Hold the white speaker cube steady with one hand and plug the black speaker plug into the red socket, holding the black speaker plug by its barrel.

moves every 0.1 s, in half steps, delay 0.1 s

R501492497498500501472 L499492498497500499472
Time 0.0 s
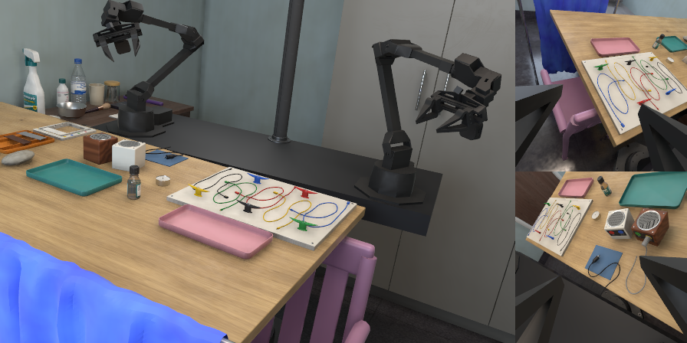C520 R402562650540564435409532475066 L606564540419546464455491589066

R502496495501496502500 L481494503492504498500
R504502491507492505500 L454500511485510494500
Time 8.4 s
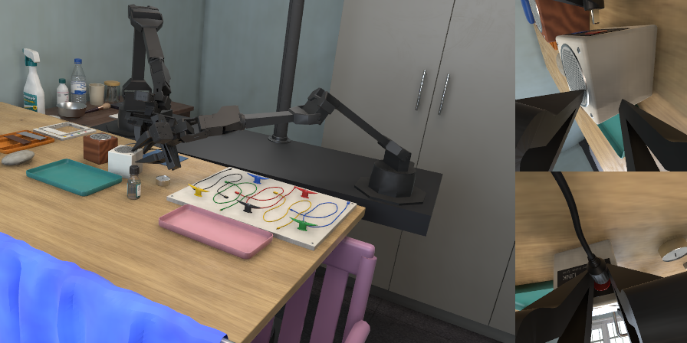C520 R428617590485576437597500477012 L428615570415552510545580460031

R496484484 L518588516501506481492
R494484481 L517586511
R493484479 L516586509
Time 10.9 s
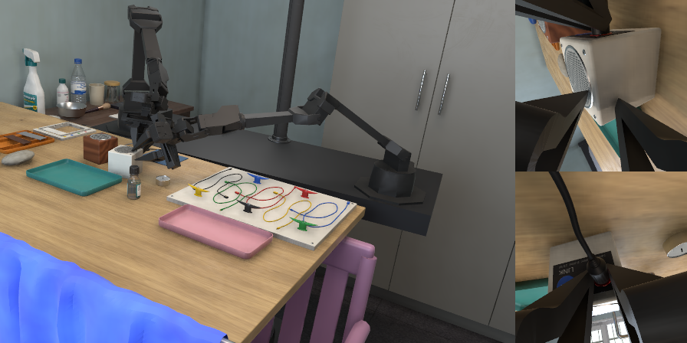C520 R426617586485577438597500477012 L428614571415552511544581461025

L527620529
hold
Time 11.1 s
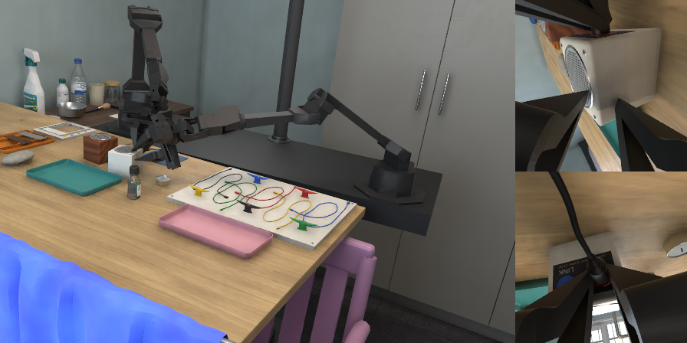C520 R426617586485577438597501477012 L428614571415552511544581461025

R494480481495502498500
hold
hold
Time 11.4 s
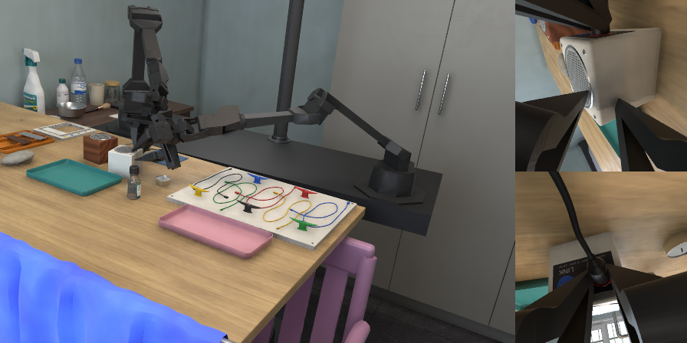C520 R426617586485577438597501477012 L428614571415552511544581461025

R501480493495500498500 L527618513500506475500
R505480502 L528614501501504477500
R505478502 L522600504502504478500
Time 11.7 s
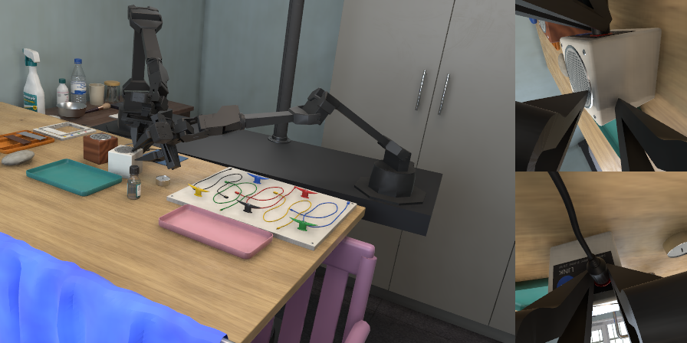C520 R426617586485577438597501477012 L428614571415552511544581461025

R502476499 L518586508501504481500
L518582508500504484500
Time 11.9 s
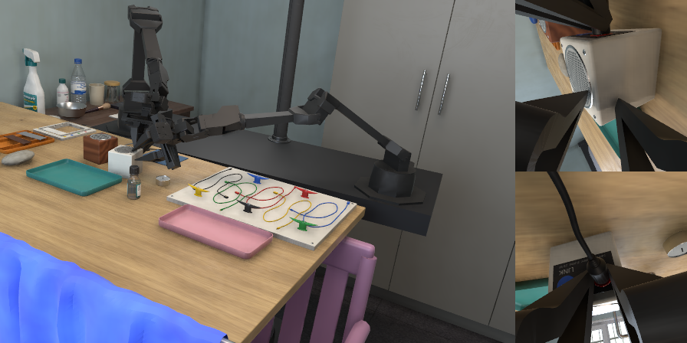C520 R426617586484577438597501477012 L428614571415552511544581462025

R502474499
hold
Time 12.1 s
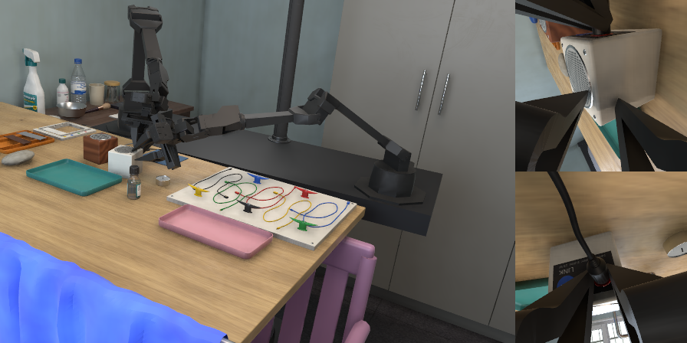C520 R426617586484577438597501477012 L428614571415551511544581462025

L518582508499506482500
hold
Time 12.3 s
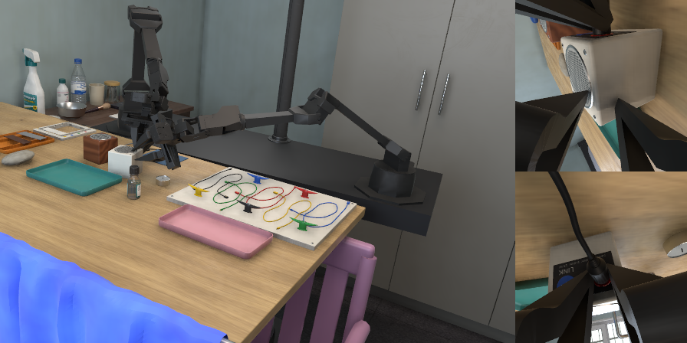C520 R426617587485577438597501477012 L428614571415551512544582462025

hold
R501474497495500498519
hold
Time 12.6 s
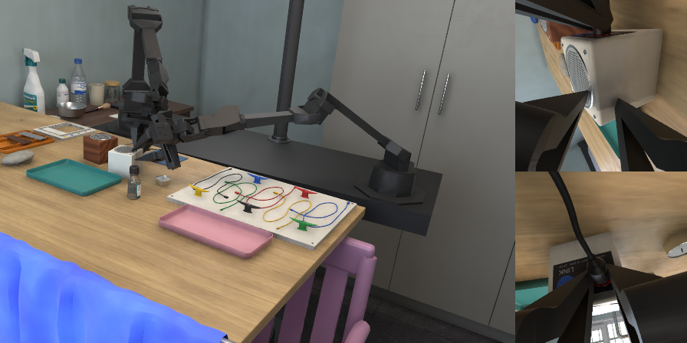C520 R426617587485577438597501477012 L428614571415551512544582462024

hold
R503476496
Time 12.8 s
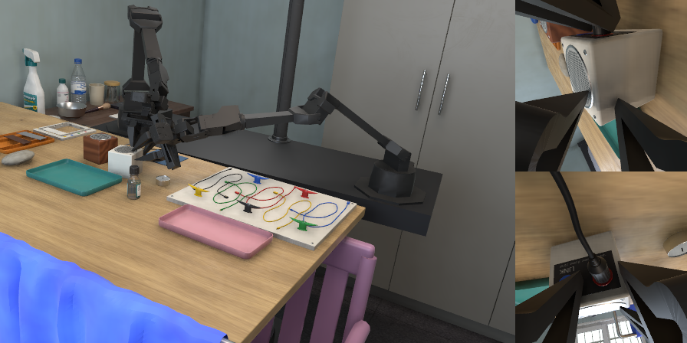C520 R426617587484577438597501477031 L428614571415551512544582462024

R504474498495498498506 L517570507499504485510
R507462508 L510514501498502496504
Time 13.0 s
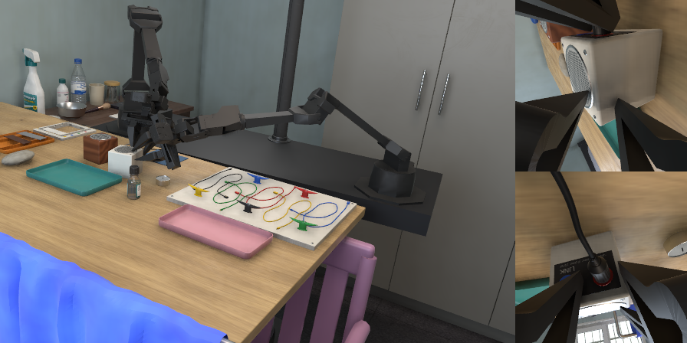C520 R426617587484577438597501476037 L428614571415551512544582462024

R509448520495498498528 L506452494497498506540
R513430536 L525408487497498511535
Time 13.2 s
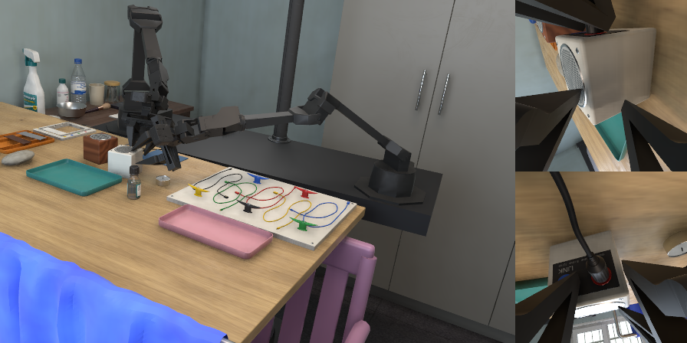C520 R426616587484577438597501477052 L428615571415551512544581462030

R516416550496498500500 L549372481
R520410562497498499500 L568332475
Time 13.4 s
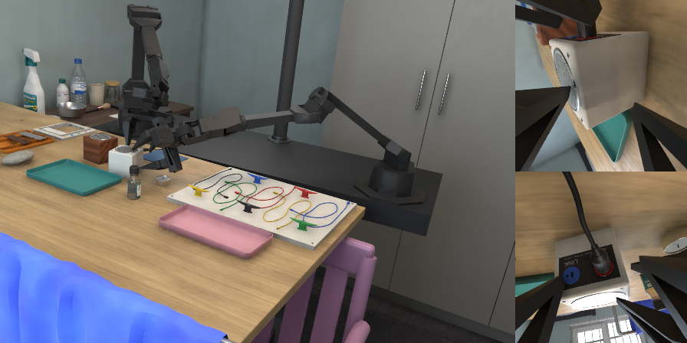C520 R426612590484577438597501477065 L430616572416553512546580462066

R520414566 L582340471
R519428560 L580376475
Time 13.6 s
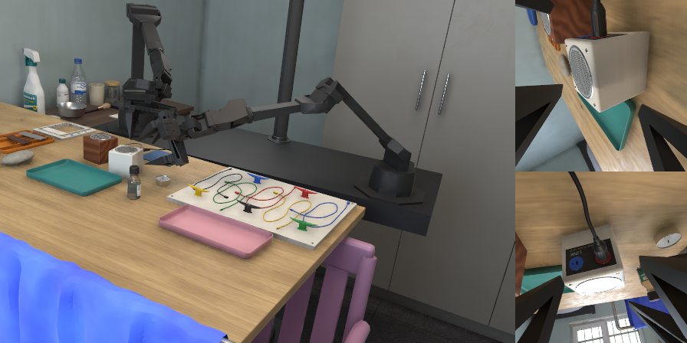C520 R427607594484577438597502477065 L434609571415552512544581462066

R514442547 L566406483
R509460529 L541426492
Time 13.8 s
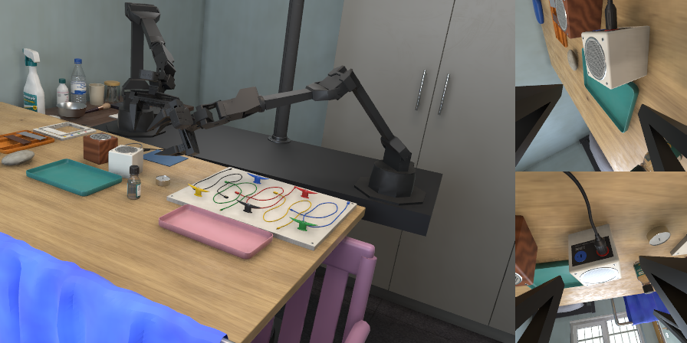C520 R429601600484577438597501477065 L442601568415551511544581462066

R506472515 L520436496499498510500
hold
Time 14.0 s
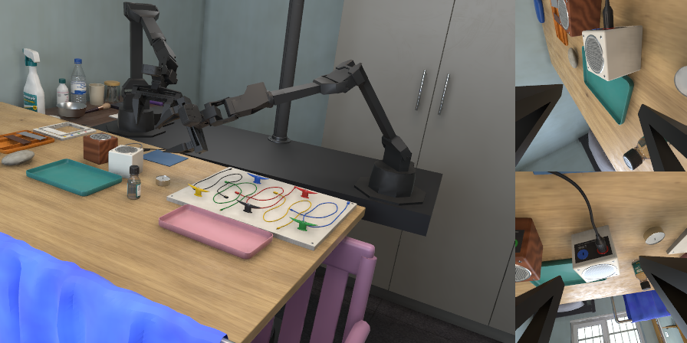C520 R429599602484577438597501477065 L446599568415551511544582463066

hold
hold
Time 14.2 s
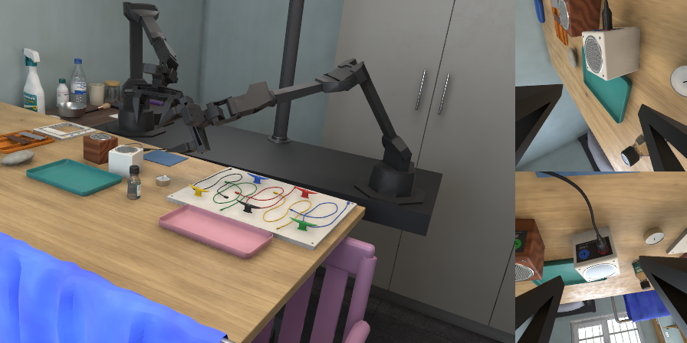C520 R429599603484577438597501477065 L446599568415551511544582463066

hold
hold
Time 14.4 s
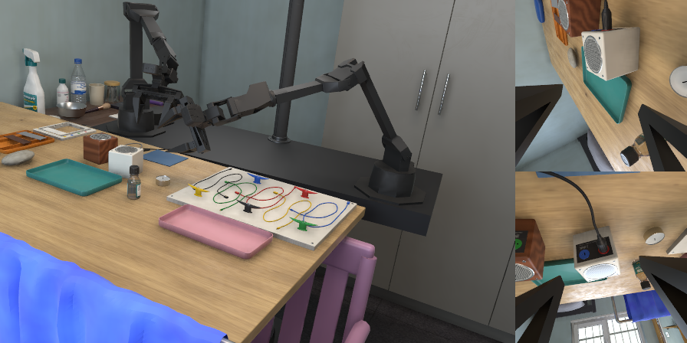C520 R429599603484577438597501477065 L446599568415551511544582463066

hold
hold
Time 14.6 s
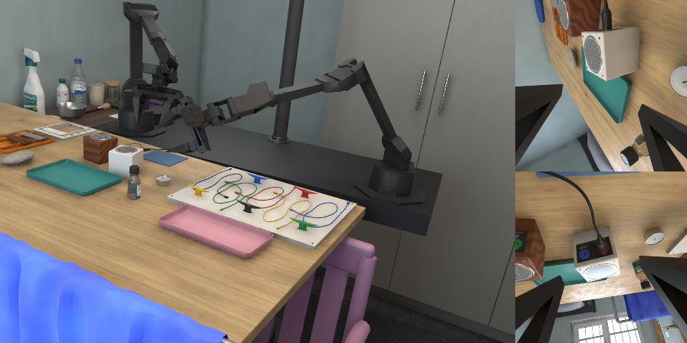C520 R429599603484577438597501477065 L446599568415551511544582463066

hold
hold
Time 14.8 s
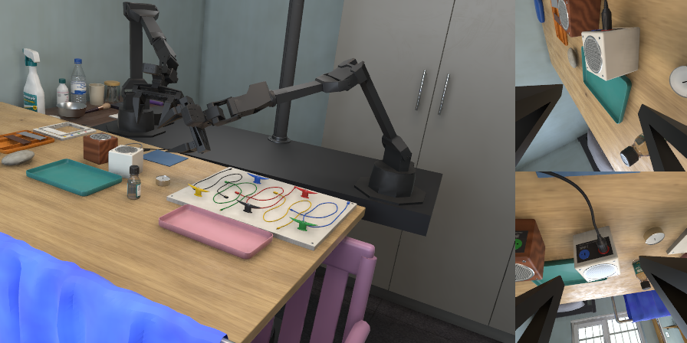C520 R429599603484577438597502477065 L446599568415551511544582463066

hold
hold
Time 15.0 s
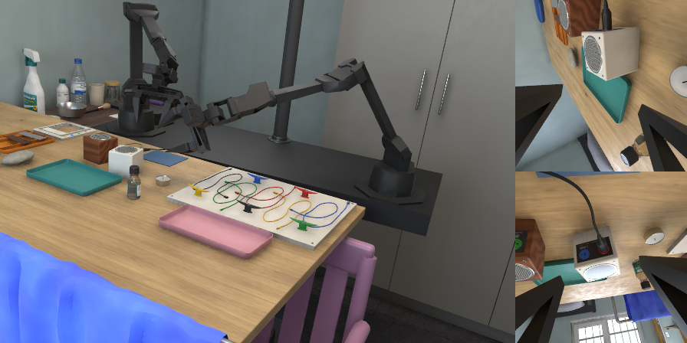C520 R429599603484577438597502477065 L446599568415551511544582463066

done
